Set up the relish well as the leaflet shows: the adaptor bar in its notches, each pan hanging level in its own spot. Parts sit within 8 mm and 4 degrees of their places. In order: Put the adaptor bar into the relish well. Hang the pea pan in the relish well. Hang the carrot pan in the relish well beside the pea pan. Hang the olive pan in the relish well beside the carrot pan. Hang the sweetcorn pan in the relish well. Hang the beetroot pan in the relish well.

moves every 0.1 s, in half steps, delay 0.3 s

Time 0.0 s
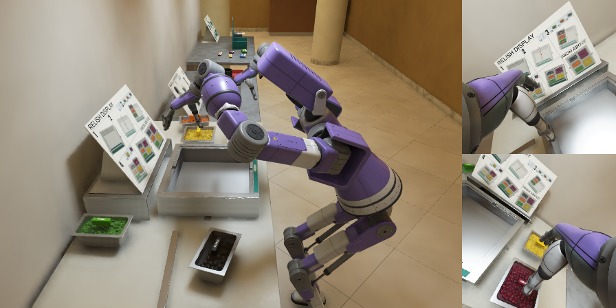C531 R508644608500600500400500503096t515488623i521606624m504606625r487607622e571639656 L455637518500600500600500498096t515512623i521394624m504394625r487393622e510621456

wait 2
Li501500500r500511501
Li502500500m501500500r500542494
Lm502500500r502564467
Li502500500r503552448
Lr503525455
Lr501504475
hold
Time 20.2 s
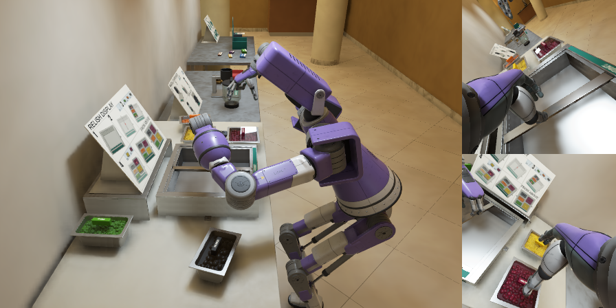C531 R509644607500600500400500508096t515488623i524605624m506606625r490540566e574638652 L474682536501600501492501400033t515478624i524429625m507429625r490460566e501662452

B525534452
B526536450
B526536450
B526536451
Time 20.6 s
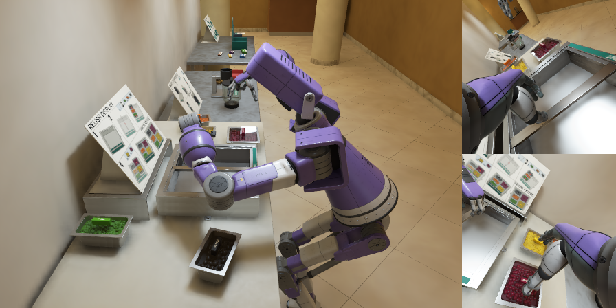C531 R509644605500600500402500518096t515488623i524605624m506606625r490540566e580638642 L467682539501600501482501402033t515478624i524429625m507429625r490460566e482662452

B524533454
B522531458
B519527463
B515522470
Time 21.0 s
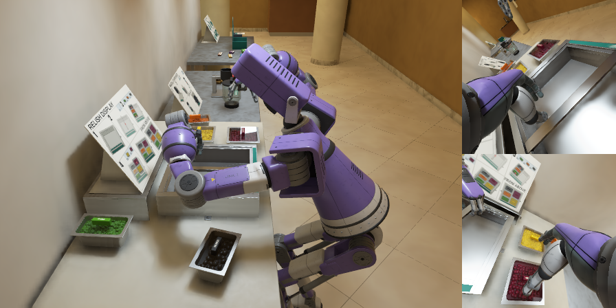C531 R509644603500600500405500532096t515488623i524605624m506606625r490540566e584638629 L459682543501600501468501405033t515478624i524429625m507429625r490460566e461662456

B512517476
B508511485
B504506493
hold
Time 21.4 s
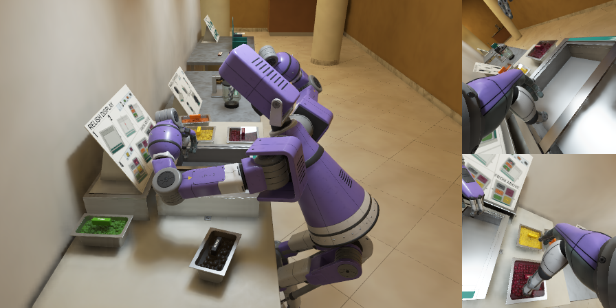C531 R509644602500600500409500541096t515488623i524605624m506606625r490540566e586638621 L453682547501600501459501409033t515478624i524429625m507429625r490460566e448662460

hold
hold
hold
hold
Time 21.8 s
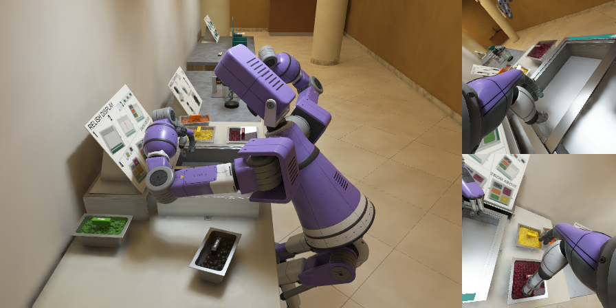C531 R509644602500600500410500543096t515488623i524605624m506606625r490540566e586638620 L452682548501600501457501410033t515478624i524429625m507429625r490460566e446662460

L495500479500498500500t500499500
L491498455500496500500t501493499i500503500m500503499r500500499
L484498428500494500500t500498500i500502500m500502500r500500501
L478498410500492500500t500495499i500502500m500503500r500500499
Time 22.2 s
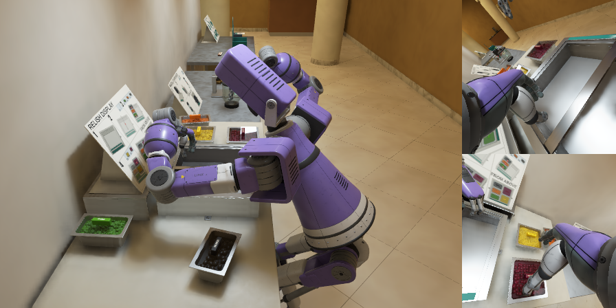C531 R509644602500600500410500543096t515488623i524605624m506606625r490540566e586638620 L452682548501600501457501410033t515478624i524429625m507429625r490460566e446662459

L475498398500490500500t501490498i500505499m499505499r500500497
L474498394500490500500t500501500i501500500m500500501r499500500
L474498394499492498500i500499500m500499500r500500501e528490400
L474498394497492500500m500497501
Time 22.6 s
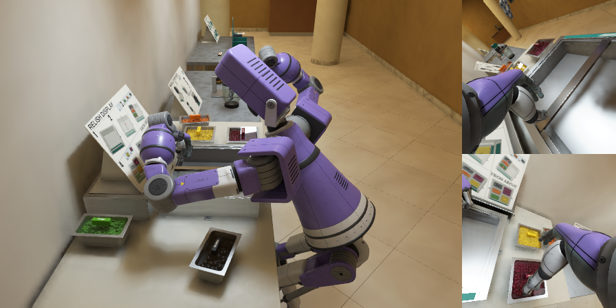C531 R509644602500600500410500543096t515488623i524605624m506606625r490540566e586638620 L448681532501600501462501408026t515473624i524431625m507432625r490460566e448663442

L474498394497490500500
L474496394498490501500
L470498391500490500500
L468498395499490498500
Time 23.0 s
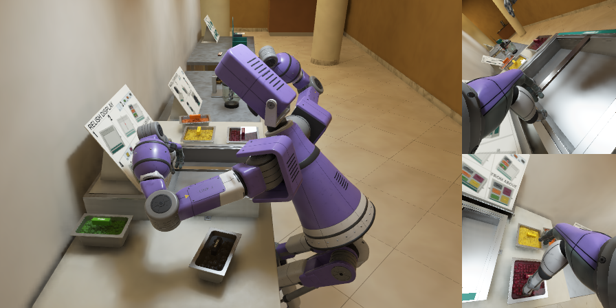C531 R509644602500600500410500543096t515488623i524605624m506606625r490540566e586638620 L443681510500600501468501405028t515474624i524431625m506431625r490460566e455661422

L459498397499490498500
L453498398497490500500
L444498407498490501500
L435498411498488501500
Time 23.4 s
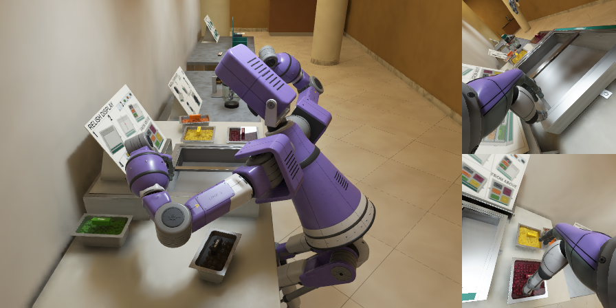C531 R509644602500600500410500543096t515488623i524605624m506606625r490540566e586638620 L437680488500600501475501403028t515474624i524431625m506431625r490460566e465657406

L423498422500488500500e504490495
L416500432499488498500e485494513
L404500447497490500500e466506536
L398502459498490501500e452512553
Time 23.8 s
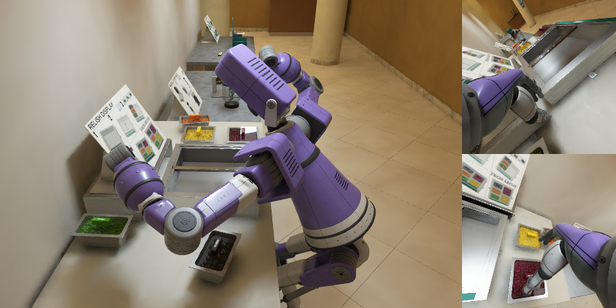C531 R509644602500600500410500543096t515488623i524605624m506606625r490540566e586638620 L425680469500600501483501402028t515475624i524431625m506431625r490460566e470654401

L398506469498490501500e449506563
L406508473497492502500
L429512482497494502500
L453516489
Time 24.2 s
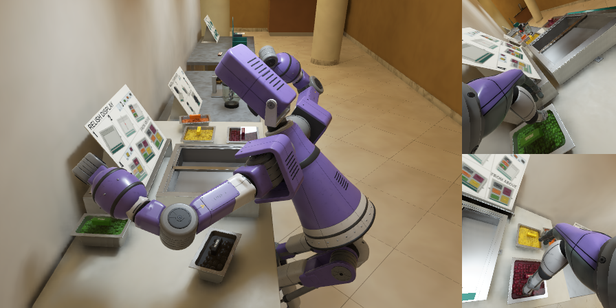C531 R509644602500600500410500543096t515488623i524605624m506606625r490540566e586638620 L406680458501600501490501401028t515475624i524431625m506431625r490460566e462656410

L477512494498498501500
L493504500498498501500
hold
hold
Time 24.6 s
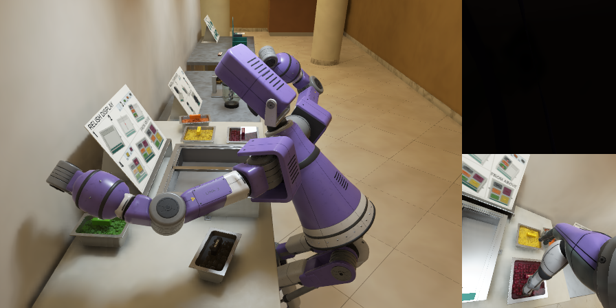C531 R509644602500600500410500543096t515488623i524605624m506606625r490540566e586638620 L393683454501600501493501400028t515475624i524431625m506431625r490460566e456655418

L498500501
Le501486494
Le505476489
Le504470488
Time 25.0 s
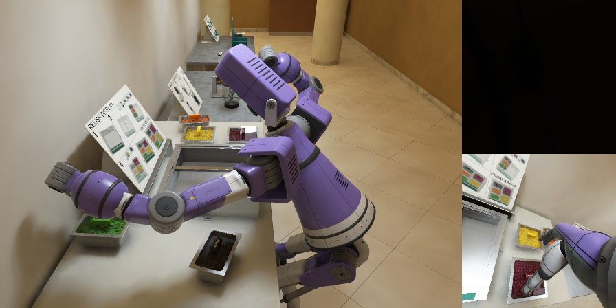C531 R509644602500600500410500543096t515488623i524605624m506606625r490540566e586638620 L393683454500600500494500400028t515475624i524431625m506431625r490460566e456655418

Le505472489
Le506476491
Le503474493
Le505476494
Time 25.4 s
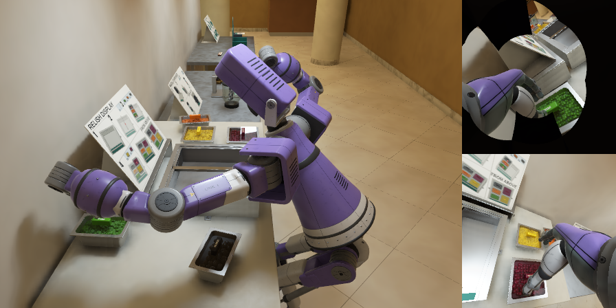C531 R509644602500600500410500543096t515488623i524605624m506606625r490540566e586639620 L393683455500600500494500400028t515475624i524431625m506431625r490460566e457649416

Le504474495
Le502474496
Le505474497
Re503496498 Le503474498
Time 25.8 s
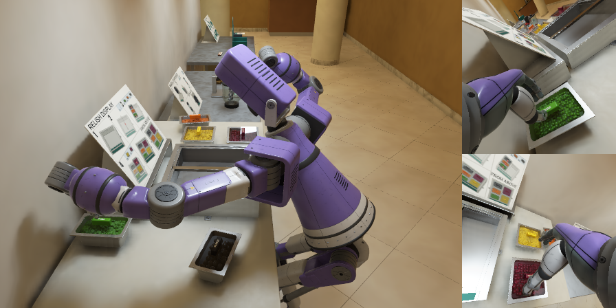C531 R509644602500600500410500543096t515488623i524605624m506606625r490540566e586639620 L393683454500600500494500400028t515475624i524431625m506431625r490460566e458644415

Re502500499 Le503472500
Le502472503
Le502474503
Le501476504
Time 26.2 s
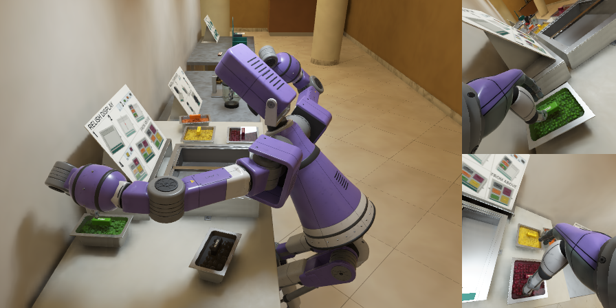C531 R509644602500600500410500543096t515488623i524605624m506606625r490540566e587638620 L393683454500600500494500400028t515475624i524431625m506431625r490460566e458639415

Le502474506
Le503470508
hold
hold
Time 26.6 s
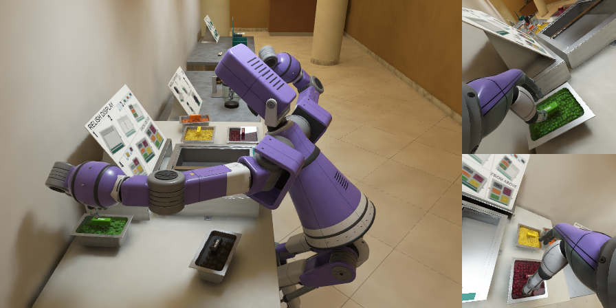C531 R509644602500600500410500543096t515488623i524605624m506606625r490540566e587638620 L393683455500600500494500400028t515475624i524431625m506431625r490460566e458634416

hold
L499514498
L499528498
L499536498501500502500e503524490
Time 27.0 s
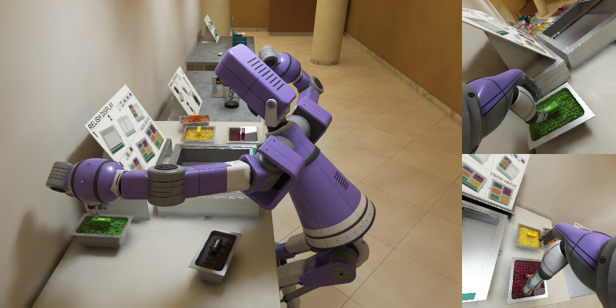C531 R509644602500600500410500543096t515488623i524605624m506606625r490540566e587638620 L393683454500600500494500400028t515475624i524431625m506431625r490460566e459631416

L500536500t500498500i500502500m500503500e499528491
L500532497t500496500i500504500m500505500e498524494
L500528497m500505500e501520494
L500516500t500497500i500504500m500505499
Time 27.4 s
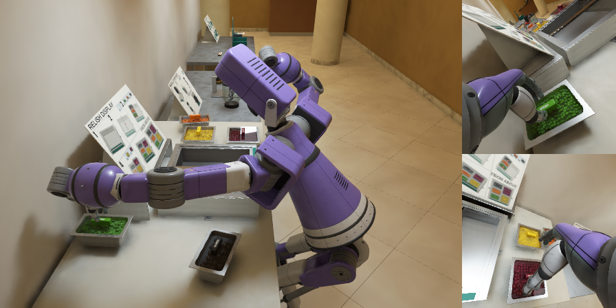C531 R509644602500600500410500543096t515488623i524605624m506606625r490540566e586638620 L393688454500600500494500400028t515475624i524431625m506431625r490460566e458635415

Lt500497501i500504501m500505500
Lt500497500i500504500m500505500
Lt500496500i500505500m500504500
Lt500495500i500506500m500499500
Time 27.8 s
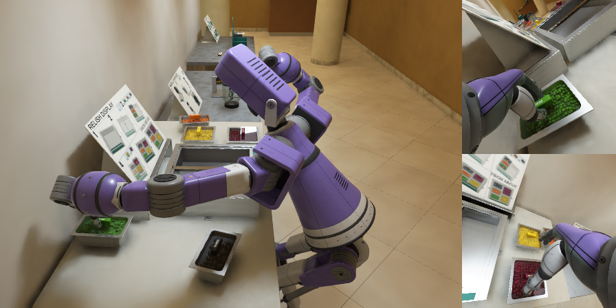C531 R509644602500600500410500543096t515488623i524605624m506606625r490540566e587638620 L393693454500600500494500400019t515471624i524436625m506437625r490460566e458638415

Lt500501500i500503500
Lt500493498i499503498m500505498
Lt501485494i498507496m500509496r500500497
Lt502479492i498510496m500512495
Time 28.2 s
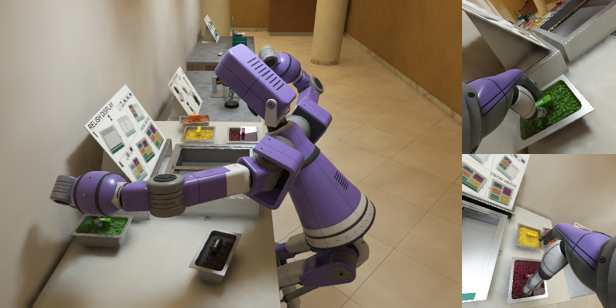C531 R509644602500600500410500543096t515488623i524605624m506606625r490540566e587638620 L393693454500600501494501400013t515468625i524440626m506439626r490460566e458638415

Lr500500497
Lr500500497
Li499510496
Lr500500497
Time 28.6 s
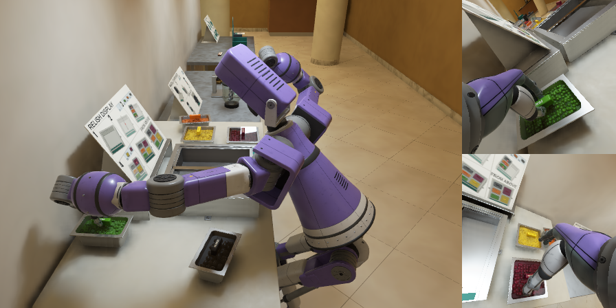C531 R509644602500600500410500543096t515488623i524605624m506606625r490540566e587638620 L393693454500600500494500400011t515466624i523440625m507440625r490460563e458638415

hold
Lr500499497
L500496500
L500486500500498500500
L500472500500496500500i498510497r500499498
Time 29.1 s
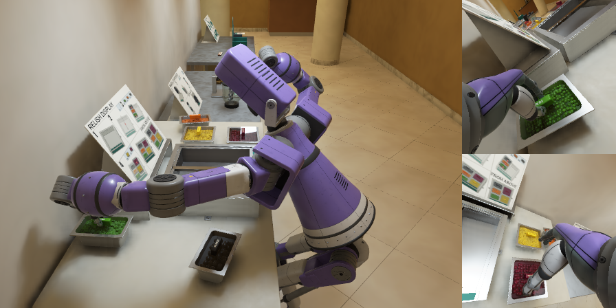C531 R509644602500600500410500543096t515488623i524605624m506606625r490540566e587638620 L393693454500600501494501400010t516466624i524440625m507440625r490459559e458638415

L503454500500488500500
L504442499500478500500
L509430496500470500500e532488463
L515428494500464500500e535502456
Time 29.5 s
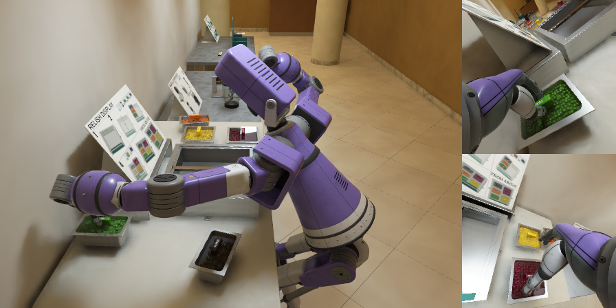C531 R509644602500600500410500543096t515488623i524605624m506606625r490540566e587638620 L392690454500600500496500400011t516466624i524440625m507440625r490458557e459636414

L522432489501462502500e537510452
L528438485501460502500e542514451
L536446482500462500500e545518453
L541452481502462499500e545522456
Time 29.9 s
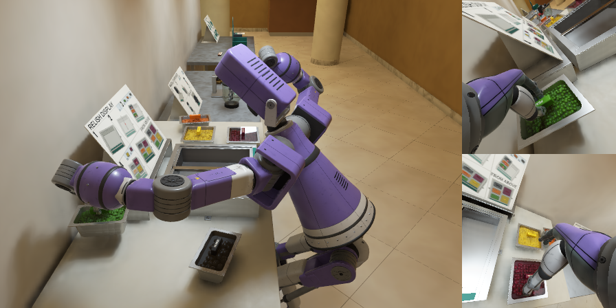C531 R509644602500600500410500543096t515488623i524605624m506606625r490540566e587638620 L395675453499600500522500402011t516466624i524440625m507440625r490458556e466636405

L547460477502462499500e548524457
L552466473500462500500
L559476469500462500500
L566478466500460500500
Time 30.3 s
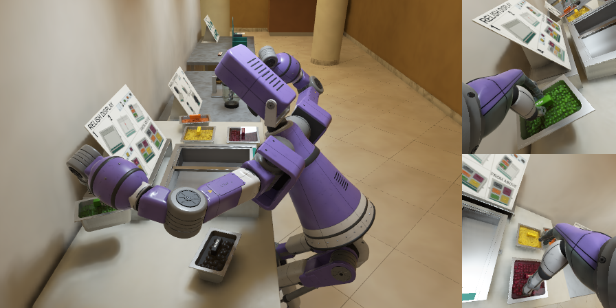C531 R509644602500600500410500543096t515488623i524605624m506606625r490540566e586638620 L402667449499600501545501411010t516466624i524441625m507440625r490458556e476640396

L571486462502460499500
L576492462502462499500
L577496460500462500500e571530469
L579496459500462500500
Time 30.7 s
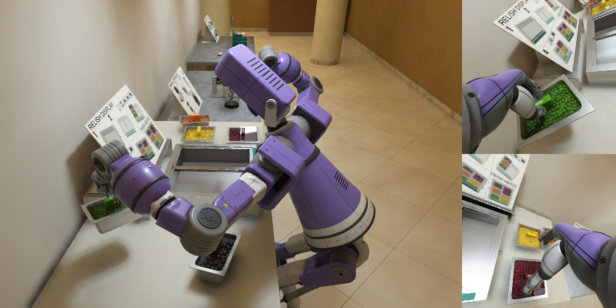C531 R509644602500600500410500543096t515488623i524605624m506606625r490540566e587638620 L415662443498600500568501426011t516466624i524441625m507440625r490458556e489647388

L581496458500462500500
L578496458502462499500
L574498460500462497500t503481493m498511495r500499500
L570498463499466498500e569510491
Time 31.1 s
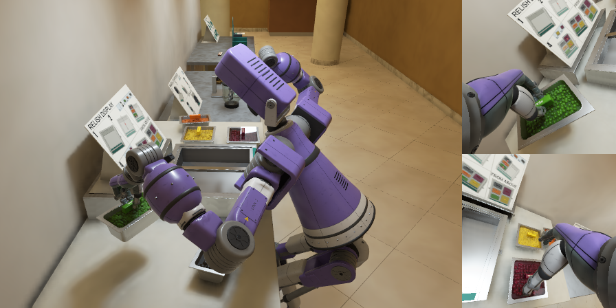C531 R509644602500600500410500543096t515488623i524605624m506606625r490540566e587638620 L431662435497600500585502448011t516466624i524441625m507440625r490458556e504654382

L556498473499474498500e554508494
L539496480499482498500
L518496490502490499500
L505496497
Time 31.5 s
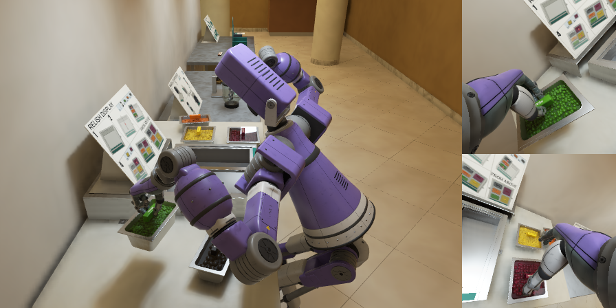C531 R509644602500600500410500543096t515488623i524605624m506606625r490540566e586638620 L446662427497600499596503471010t516466624i524440625m506441625r490457556e518657381

hold
Lt501481493m500509496
hold
B500498501
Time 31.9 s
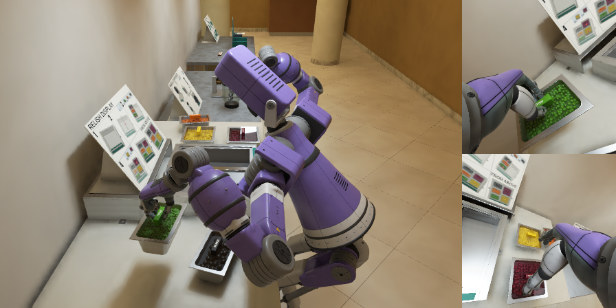C531 R509644602500600500410500543096t515488623i524605624m506606625r490540566e586639620 L449662425497600500597502477010t517466624i524440625m506441625r490457556e521658381

B500496501
B500493502
B500489502
B500486503
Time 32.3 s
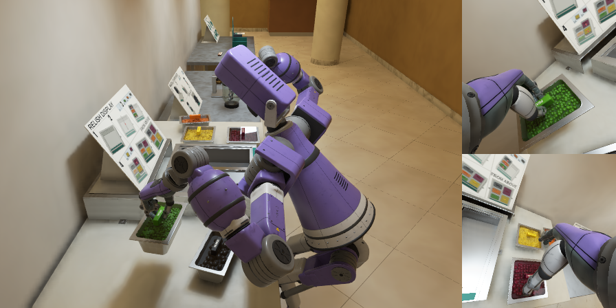C531 R509644602500600500410500543096t515488623i524605624m506606625r490540566e586639621 L449662425498600500597502477011t516466624i524440625m506441625r490457556e521658381

B500483504
B500481505
B500478506
B500476506
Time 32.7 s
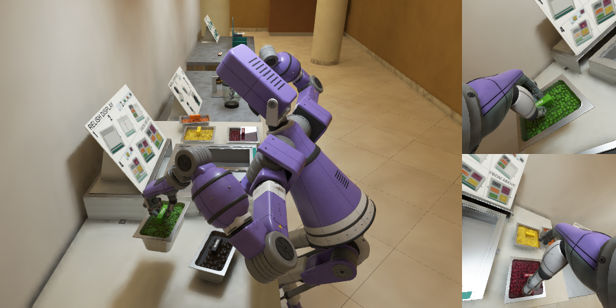C531 R510644606500600500409500542096t515488623i524605624m506606625r490540566e587639626 L452662429498600500598502478011t516466624i524440625m506441625r490457556e524658386

B500473507
B501470507
B501468508
L501496502 B501466509
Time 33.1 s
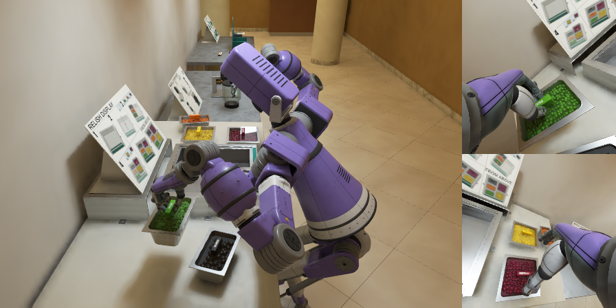C531 R512644613500600500409500541096t515488623i524605624m506606625r490540566e589639635 L457662435498600500598502479011t516466624i524440625m506441625r490457556e530658394

B500465509
B500464509
B500462509
B501460510
